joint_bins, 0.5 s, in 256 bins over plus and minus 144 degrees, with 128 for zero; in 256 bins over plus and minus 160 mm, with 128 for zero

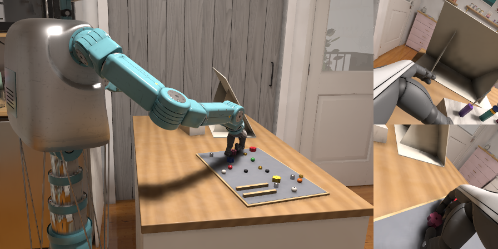R joints 34 55 -38 81 72 -45 -2, 521 -368 7, -4 17 -98, 97 23 0, 20, tips 17 22 107, 17 71 108, 7 43 74. L joints 52 15 2 35 78 -67 -6, 635 193 95, -8 -92 -37, -99 4 12, 96, tips 15 12 123, 21 -106 124, 4 -106 125. Torso joints 382. Base. Camera -360 -1256 463, 57 77 -27, 81 -59 2

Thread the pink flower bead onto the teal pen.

128 128 128 128 128 128 128 35 128 132 128 127 124 128 128 128 128 128 128 128 128 128 128 128 255 128 128 128 128 128 128 128 128 128 128 128 128 128
